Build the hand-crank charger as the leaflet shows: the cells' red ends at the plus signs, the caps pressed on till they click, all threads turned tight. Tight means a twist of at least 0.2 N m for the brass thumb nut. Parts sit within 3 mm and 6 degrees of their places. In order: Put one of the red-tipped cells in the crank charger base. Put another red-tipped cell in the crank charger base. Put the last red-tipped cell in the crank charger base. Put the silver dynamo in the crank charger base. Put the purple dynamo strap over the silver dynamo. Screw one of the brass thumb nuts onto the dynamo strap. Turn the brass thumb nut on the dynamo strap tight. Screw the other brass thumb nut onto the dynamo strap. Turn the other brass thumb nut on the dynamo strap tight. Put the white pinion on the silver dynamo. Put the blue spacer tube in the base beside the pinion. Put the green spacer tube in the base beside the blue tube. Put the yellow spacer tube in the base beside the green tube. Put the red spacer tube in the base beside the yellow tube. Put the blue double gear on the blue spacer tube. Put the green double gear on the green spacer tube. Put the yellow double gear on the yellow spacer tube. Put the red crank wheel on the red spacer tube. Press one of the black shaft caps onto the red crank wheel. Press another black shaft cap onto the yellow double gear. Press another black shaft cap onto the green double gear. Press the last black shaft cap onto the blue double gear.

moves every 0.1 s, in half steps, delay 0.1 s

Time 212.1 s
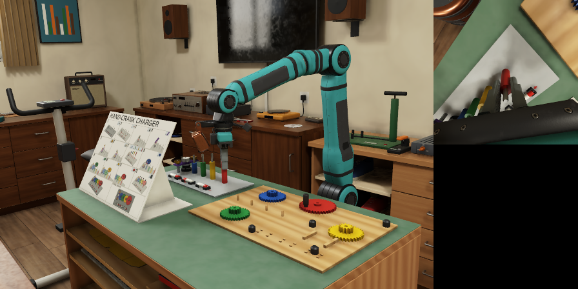C513 R504596590499600500513500401019

hold
hold
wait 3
R502472500
R504444499500500500503
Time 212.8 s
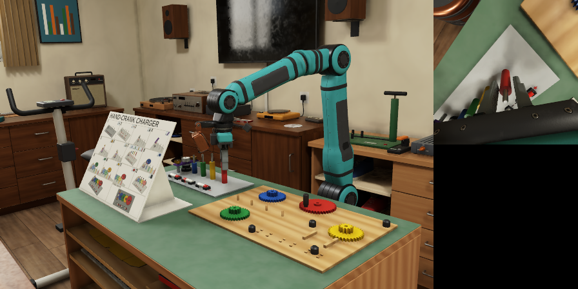C513 R504596590499600500513500401029

R511406491500502500500
R521386479500504500504
R544400453500510500500
R568436426500514500505
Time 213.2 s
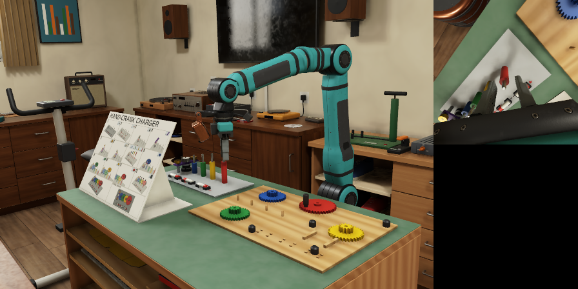C513 R506582588499600500512500401036

R587484403500518498500
R598520388500522498504
R604542382500522498500
R606552381500524500504
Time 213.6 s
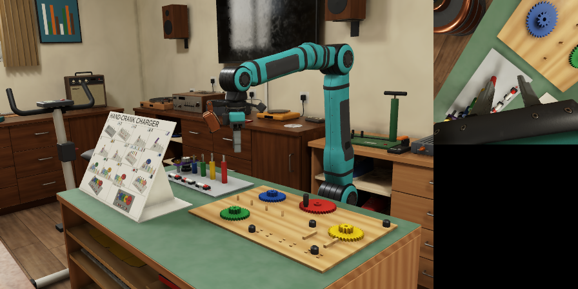C513 R519579573499600500502500400045

R604554386498522500500
R597556395498522498500
R577562417498518498500
R555570441
